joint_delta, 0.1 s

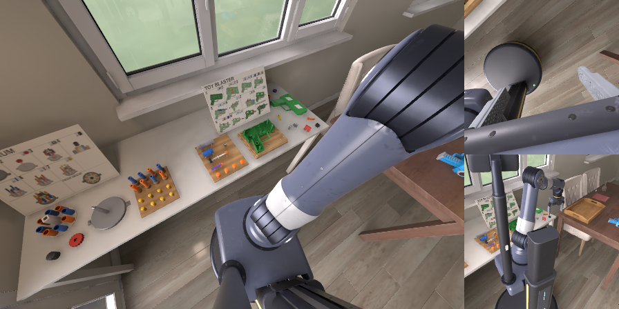R joints 65 20 88 0 73 -65, 231 -369 1064, 0 0 -100, 0 -100 0, 110. Torso joints 507. Base. Head -13 58. Camera 7 136 1519, 52 -12 -85, -23 -97 0

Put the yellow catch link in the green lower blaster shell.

B529441526
